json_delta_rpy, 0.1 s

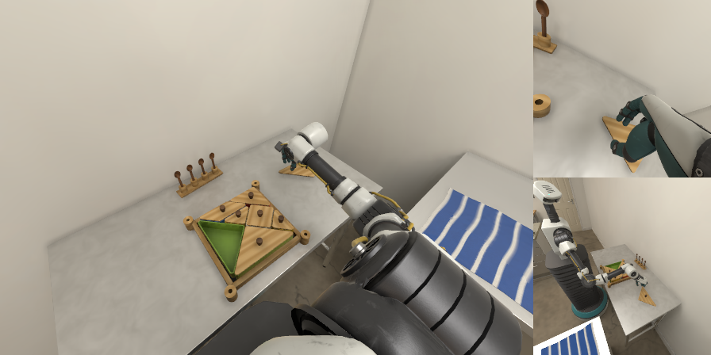R 482 -537 942, -1 1 -100, 94 -35 -1, 34, tips 15 22 124, 24 71 126, 6 71 126, -10 41 66, -22 40 59. Base. Head -40 46. Camera 54 -58 1530, 53 -44 -72, -64 -77 0

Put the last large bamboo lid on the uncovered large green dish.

{"arm": {"position": {"x": 0.3, "y": -20.7, "z": -6.1}, "rotation": {"roll": 0.3, "pitch": -0.3, "yaw": -3.4}, "grip": 0.36}}
